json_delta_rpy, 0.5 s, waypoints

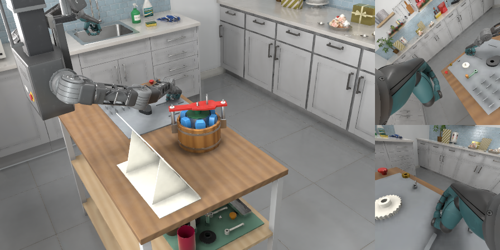R 691 75 3, -9 41 -91, 97 24 2, 0, tips 19 33 105, 20 50 106, 7 44 68, -10 41 61. L 399 400 389, 0 0 -100, -98 17 0, 0, tips 18 -39 106, 19 -51 107, 7 -43 68, -10 -41 60. Base. Camera -311 -1716 1035, 45 73 -51, 83 -55 -6

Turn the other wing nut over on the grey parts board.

{"right": {"position": {"x": 0.0, "y": -4.8, "z": 22.7}, "rotation": {"roll": -0.2, "pitch": -0.1, "yaw": 0.1}, "grip": 0.11, "thumb": {"thumb_x": -1.1, "thumb_y": -3.3, "thumb_z": 1.8}, "index": {"index_x": -2.3, "index_y": 15.3, "index_z": 1.2}, "middle": {"middle_x": 0.0, "middle_y": 0.9, "middle_z": 3.2}, "ring": {"ring_x": 0.0, "ring_y": 0.0, "ring_z": 4.8}}, "left": {"position": {"x": 0.3, "y": 0.2, "z": -0.2}, "grip": 0.01, "thumb": {"thumb_x": -0.1, "thumb_y": -1.7, "thumb_z": -0.7}, "index": {"index_x": 0.0, "index_y": 1.4, "index_z": -0.3}, "middle": {"middle_x": 0.0, "middle_y": -0.1, "middle_z": 0.5}, "ring": {"ring_x": 0.0, "ring_y": 0.0, "ring_z": -0.1}}, "base": {"forward": 0.2, "left": 0.5, "turn_left": 0.0}}
